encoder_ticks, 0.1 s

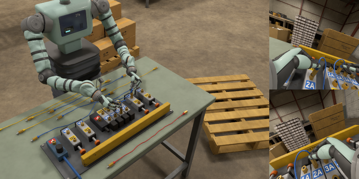R joints 31 14 -20 77 18 -33 98, 633 -91 105, 50 77 -41, 84 -54 1, 0, tips 14 35 106, 15 47 106, 5 37 58. L joints 25 15 -24 90 24 -40 95, 575 49 111, 38 -82 -43, -91 -42 0, 0, tips 19 -36 106, 14 -44 106, 5 -37 57. Torso joints 352. Base. Camera 1431 -713 1036, -57 52 -63, 66 75 2
2397,2211,1822,2929,2248,1675,3163,0,14,35,106,15,47,106,5,37,58,2333,2213,1780,3073,2316,1591,3127,0,19,-36,106,14,-44,106,5,-37,57,352,0,0,2048

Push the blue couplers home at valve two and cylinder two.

2403,2207,1817,2900,2244,1686,3158,1,13,46,102,16,33,101,6,37,58,2331,2211,1775,3048,2310,1619,3117,0,13,-47,102,16,-33,103,5,-37,57,351,0,0,2048
